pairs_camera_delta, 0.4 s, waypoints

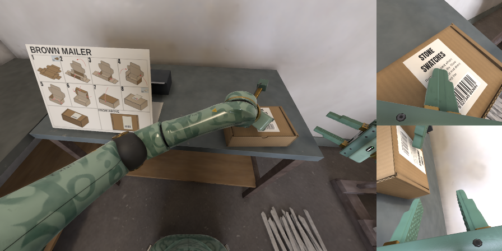R 426 -7 441, -62 -55 56, 1 -72 -69, 50. L 259 -34 513, 64 3 77, 59 63 -50, 0. Base. Head 0 52. Camera 466, 0 -62 -78

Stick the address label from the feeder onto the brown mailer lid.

R: position x=+0 y=+0 z=+1 grip=+1 | L: position x=-2 y=+21 z=-25 rotation rx=-0.3 ry=-0.3 rz=+0.2 grip=+1 | base forward=+0 left=+0 turn_left=+0.0 | head pan=-0.1 tilt=+0.0
